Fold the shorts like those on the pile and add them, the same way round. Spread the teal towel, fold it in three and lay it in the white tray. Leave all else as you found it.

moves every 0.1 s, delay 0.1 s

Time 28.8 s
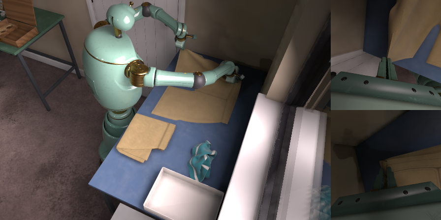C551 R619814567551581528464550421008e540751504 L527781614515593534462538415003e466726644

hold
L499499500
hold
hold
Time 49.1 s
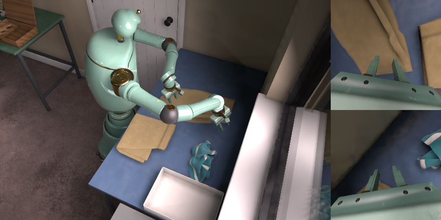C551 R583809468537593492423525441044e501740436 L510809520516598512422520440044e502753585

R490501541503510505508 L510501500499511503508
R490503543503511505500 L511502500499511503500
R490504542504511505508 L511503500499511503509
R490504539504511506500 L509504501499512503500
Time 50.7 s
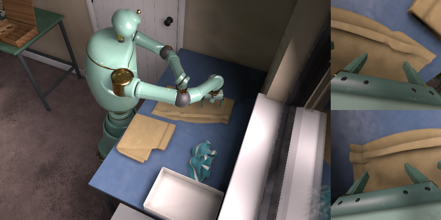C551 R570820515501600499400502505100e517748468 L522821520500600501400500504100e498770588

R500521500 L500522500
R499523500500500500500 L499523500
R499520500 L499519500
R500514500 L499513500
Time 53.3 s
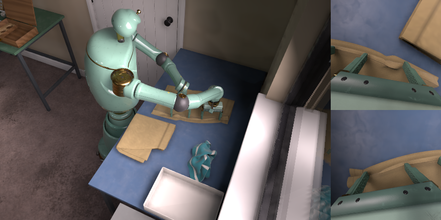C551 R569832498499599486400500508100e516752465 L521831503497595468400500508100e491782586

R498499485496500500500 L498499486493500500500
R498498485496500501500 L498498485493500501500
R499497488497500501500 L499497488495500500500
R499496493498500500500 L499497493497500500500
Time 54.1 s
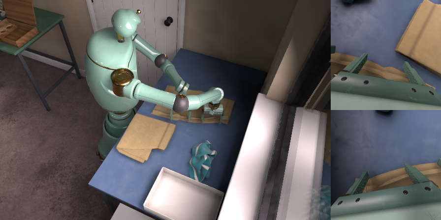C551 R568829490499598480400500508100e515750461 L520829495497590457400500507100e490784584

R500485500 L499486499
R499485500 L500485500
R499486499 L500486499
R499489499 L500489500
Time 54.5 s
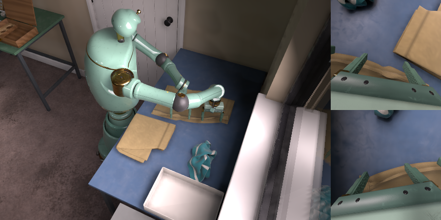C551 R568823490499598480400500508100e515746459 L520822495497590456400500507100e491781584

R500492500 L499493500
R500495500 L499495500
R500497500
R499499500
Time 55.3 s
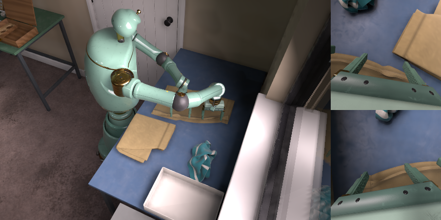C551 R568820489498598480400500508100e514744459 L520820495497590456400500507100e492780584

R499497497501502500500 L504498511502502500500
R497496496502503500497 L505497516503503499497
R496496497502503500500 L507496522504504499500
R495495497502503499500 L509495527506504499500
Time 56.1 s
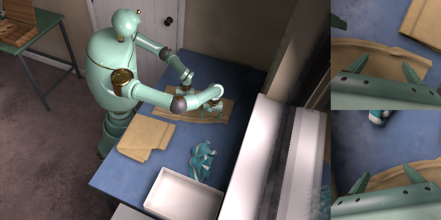C551 R564817487498599485401500516093e512742453 L526817513495595468402501518094e496776593

R489497502503504500500 L511497528507506499500
R489498503503505499497 L510498527507505499496
R489499505502504499500 L510499526507505499500
R488499505502504500500 L510500526506505499500
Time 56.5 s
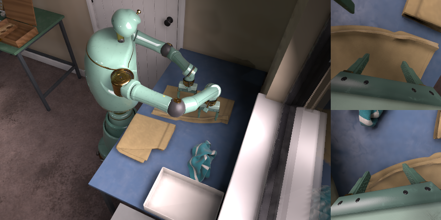C551 R560816488498599490403501523090e509742448 L531816525494597478404500526090e499773599

R487499506503504500500 L510500525505504499500
R486500507503504500496 L510501524505503498497
R484501510502503500500 L511501523505502498500
R481502513502503500500 L512502522504502498500
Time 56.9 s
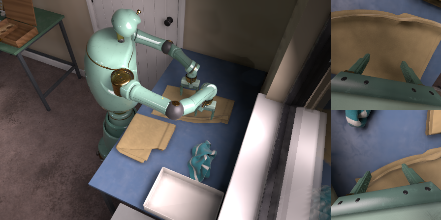C551 R554816491498600493404500528086e507743445 L535816536495599486405500532087e500771604

R479503516502503499500 L512503522504502499500
R478503518502503499497 L512503521504502499496
R476504521502503500500 L512504520504502498500
R474505523502504500500 L512504518504502498500
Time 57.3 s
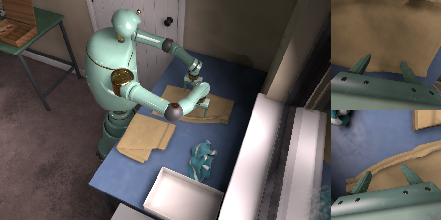C551 R545817498499600496405501532083e506744443 L541818546497600492406500535083e501770608

R473505525502504500500 L512505517504502498500
R475504523502503499497 L511505516504502499500
R479504520 L509505513503501499500
R483504516501501500500 L507504509502501499497
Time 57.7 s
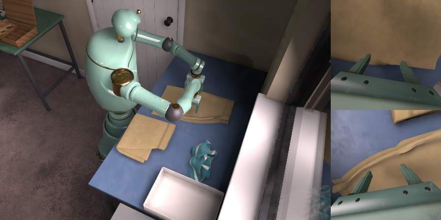C551 R534820508500600499407501537080e507747444 L546820553498600498407499537083e501770610

R488503511 L505502506501501499500
R493501507501501500500 L503501504
R496500503
hold
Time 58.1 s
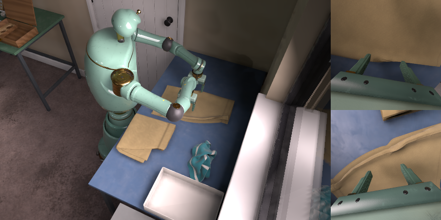C551 R530821513500600500408500538080e508749446 L548821555499600499408500538083e501770610

hold
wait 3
R500502500 L499502499
R500506501 L499506499501500500500
R500510501 L499509499
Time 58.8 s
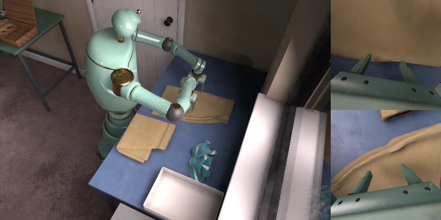C551 R530821513500600500408500538080e508749446 L547822555499600499408500538080e500770610

R499512501 L499511499
R499513500 L499513499500500499500
R500513500 L499513498
R500513501 L498513498
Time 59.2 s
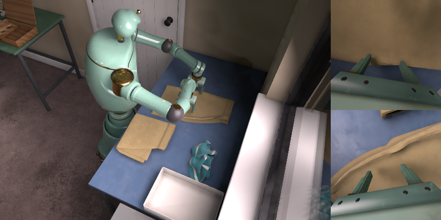C551 R530827513500600500408500538080e508752447 L547827555500600500408500538080e500772609

R499513501 L499512498
R500510501 L499510499
R500507500 L499507499
L499504499
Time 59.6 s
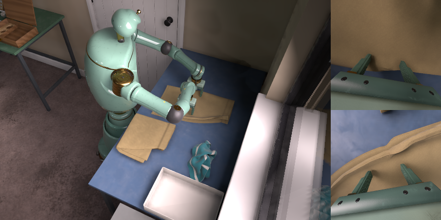C551 R530832513500600500408500538080e508755448 L547832554500600500408500538080e498775607

R499501500
hold
hold
hold
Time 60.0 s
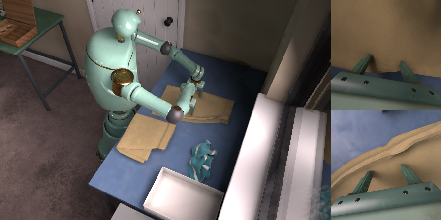C551 R530833513500600500408500538080e508756448 L547833554500600500408500538080e498776607

R500501500 L500500501
R500502500 L500502501
R500503500
R499503500 L499501499
R499504500 L499501500
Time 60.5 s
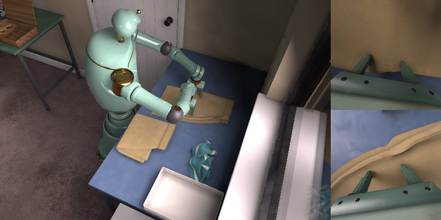C551 R530834513500600500408500538080e508756448 L547834554500600500408500538080e498776607

R499504500 L499502500
R499504500
L500502500
L500502500
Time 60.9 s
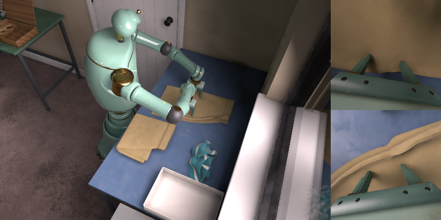C551 R530835513500600500408500538080e508757449 L547834554500600500408500538080e498776607

hold
R499503500 L500502500
L500503500
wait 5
R499504500500500501494 L499502500500500500495
hold
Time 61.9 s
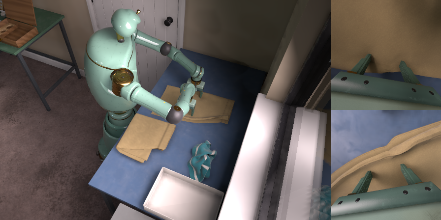C551 R530835513500600500408500538080e508757449 L547835554500600500408500538080e498776606

R499503500 L500503500
hold
R500503500500501500495 L500503500500500500494
R500504500
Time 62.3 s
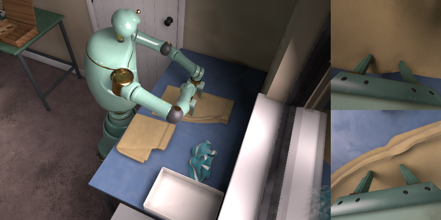C551 R530835513500600500408500538070e508757449 L547835554500600500408500538069e498776606

hold
hold
R499503500500500501494 L500502501500500500495
hold
R500504499500500500500 L500503501
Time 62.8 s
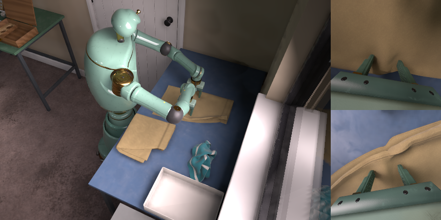C551 R530835513500600500408500539065e508757449 L547835554500600500408500538065e498776606

hold
R499504499500500500495 L500503500500500500494
hold
hold
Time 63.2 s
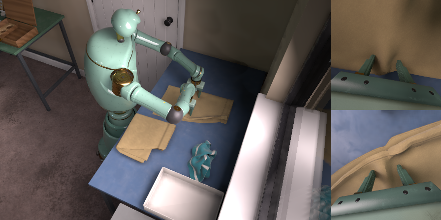C551 R530835513501600500408501539060e508757449 L547835554500600500408500538059e498776606

hold
R500504500500500501494 L500503501500500500495
hold
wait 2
R499503499500500500494 L500503500501500500494
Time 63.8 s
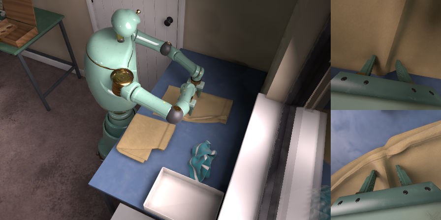C551 R530835513500600500408500539055e508757449 L547835554500600500408500538055e498776607

hold
R500504499 L500503501500500500500
hold
R499504500500500500495 L500503501500500500495
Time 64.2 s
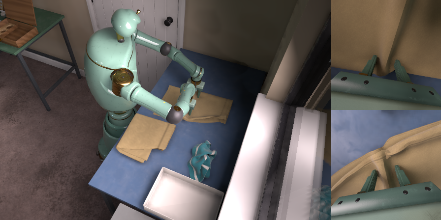C551 R530835513500600500408500539049e508757449 L547835554500600501408500538049e498776606

hold
hold
hold
R500504499499500501494 L500503500500500500494
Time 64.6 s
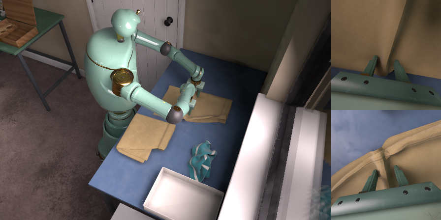C551 R530835513501600500408501539045e508757448 L547835554500600500408500538045e498776606

hold
hold
hold
R500503499500500500495 L500503501500500500495
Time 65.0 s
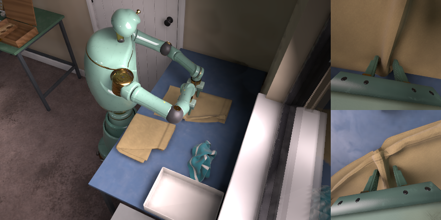C551 R530835513500600500408500539039e508757449 L547835554501600500408500538040e498776606

hold
R499504500
hold
R499504499500500500494 L500503501500500500494
hold
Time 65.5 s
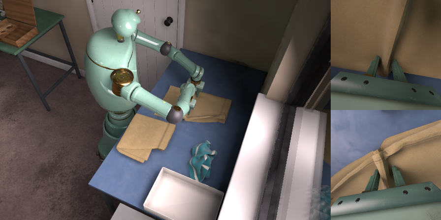C551 R530835513500600500408500539035e508757449 L547835554501600500408501538035e498776607

R500504499
hold
R500504499500500501494 L500504501501500500494
hold
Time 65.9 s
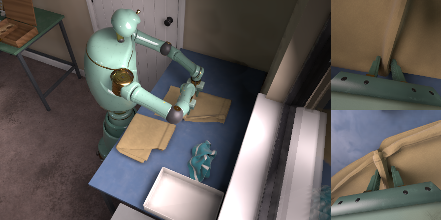C551 R530835513500600500408500538024e508757449 L547835554501600500408501538025e498776607

L500503501
hold
R500504499500500500495 L500503501500500501494
hold
hold
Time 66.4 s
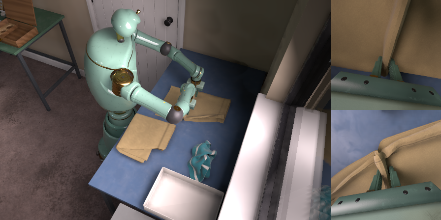C551 R530835513500600500408500538021e508757449 L547834554500600500408500539020e498776606

hold
R499504499499500500493 L500503500500500500494
hold
hold
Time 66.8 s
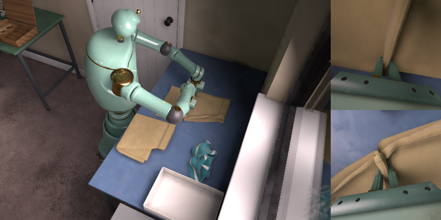C551 R530835513500600500408500538015e508757449 L547834554500600500408500539016e498776606

hold
R500504499500500500494 L500503501500500500494
hold
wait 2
R500504499500500501493 L500504501501500500494
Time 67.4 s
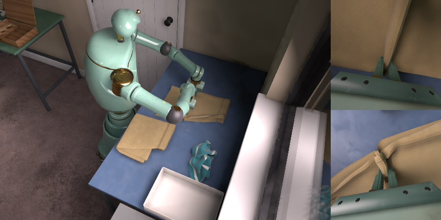C551 R530835513500600500408500538013e508757449 L547834554500600500408500539013e498776607

hold
R500504499500500500495 L500503501
R500504499500500500495
hold
hold
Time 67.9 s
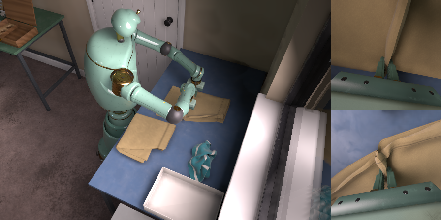C551 R530835513500600500408500538009e508757449 L547834554500600501408500539008e498776606

hold
hold
L500504501
hold
L500503501
hold
hold
hold
hold
hold
hold
L500504501
hold
hold
L500503501
hold
hold
hold
hold
hold
L500504501
hold
L500503501
hold
hold
hold
hold
hold
hold
hold
hold
hold
hold
hold
hold
L500504501
hold
L500503501
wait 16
R499502499 L500502501
R499501499 L500501501
R500498500 L500498501
R499494500 L499494501
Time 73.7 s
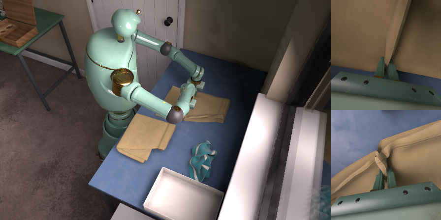C551 R530835513500600500408500538009e508757448 L547834554500600501408500539008e498776606

R499490500 L500489501
R499486499 L500486501
R500483499 L500484500499499500500
R500482500499501500500 L499482500
